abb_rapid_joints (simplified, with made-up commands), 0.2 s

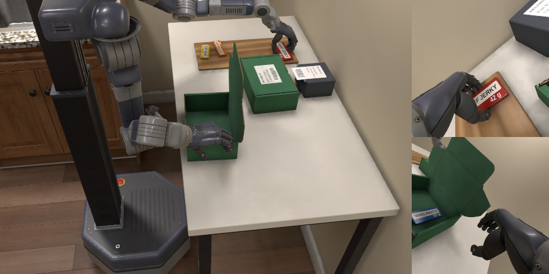R joints 68 11 5 121 64 -113 -56, 318 -372 154, 32 10 -94, 88 33 33, 45, tips 15 17 125, 21 76 125, 4 77 126, -13 77 122, -28 80 109. L joints 27 56 -51 47 29 -55 12, 700 288 27, -1 7 -100, -100 -5 0, 53, tips 15 -13 125, 21 -81 125, 4 -81 125, -13 -80 122, -28 -90 109. Torso joints 656. Base. Camera 205 -1135 973, 8 70 -71, 99 -12 0
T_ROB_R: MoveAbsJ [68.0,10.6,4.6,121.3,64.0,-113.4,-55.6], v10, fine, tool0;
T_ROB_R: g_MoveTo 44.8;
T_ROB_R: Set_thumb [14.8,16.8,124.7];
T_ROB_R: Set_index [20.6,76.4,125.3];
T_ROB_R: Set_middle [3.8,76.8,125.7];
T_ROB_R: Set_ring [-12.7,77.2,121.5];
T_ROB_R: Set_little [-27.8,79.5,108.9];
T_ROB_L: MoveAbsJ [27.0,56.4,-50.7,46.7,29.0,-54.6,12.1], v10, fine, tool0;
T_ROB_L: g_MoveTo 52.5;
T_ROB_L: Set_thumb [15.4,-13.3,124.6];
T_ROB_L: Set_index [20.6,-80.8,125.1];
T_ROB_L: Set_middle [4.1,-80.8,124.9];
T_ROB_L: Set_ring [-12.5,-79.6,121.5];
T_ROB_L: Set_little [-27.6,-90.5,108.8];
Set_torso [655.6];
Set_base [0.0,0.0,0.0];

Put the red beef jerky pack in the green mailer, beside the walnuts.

T_ROB_R: g_MoveTo 45.4;
T_ROB_R: Set_thumb [14.9,17.0,124.7];
T_ROB_R: Set_index [21.5,77.2,125.8];
T_ROB_R: Set_middle [3.9,77.2,125.9];
T_ROB_R: Set_ring [-12.7,77.5,121.5];
T_ROB_R: Set_little [-27.9,79.5,108.9];
T_ROB_L: MoveAbsJ [28.1,57.7,-52.2,48.8,30.3,-56.8,13.0], v80, fine, tool0;
T_ROB_L: g_MoveTo 37.5;
T_ROB_L: Set_thumb [15.3,-20.0,124.3];
T_ROB_L: Set_index [20.5,-75.9,124.5];
T_ROB_L: Set_middle [4.1,-79.2,124.8];
T_ROB_L: Set_ring [-12.5,-78.6,121.5];
T_ROB_L: Set_little [-27.5,-90.6,108.9];
Set_base [-0.1,-0.1,0.0];
